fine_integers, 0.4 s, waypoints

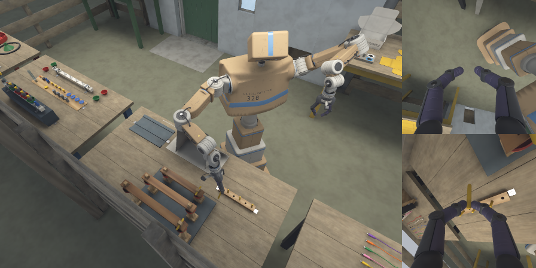R 505 -405 1023, 42 10 -90, -91 -1 -42, 5, tips 0 -11 146, 0 10 146. L 307 261 1204, 2 4 -100, -53 -85 -5, 20, tips 0 19 146, 0 -18 147. Base. Camera 986 -619 2200, -60 15 -79, 29 96 -4
50513,-40526,102301,-19735,19135,-3400,520,0,-1138,14602,0,1043,14639,30741,26130,120363,-29772,8479,-155,2045,0,1873,14576,0,-1832,14681,0,0,0

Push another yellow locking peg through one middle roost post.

49911,-46484,105575,-22557,17315,-9436,0,0,-413,14321,0,-62,14180,30745,26129,120369,-29761,8476,-179,2093,0,1895,14583,0,-1864,14690,14,13,-6
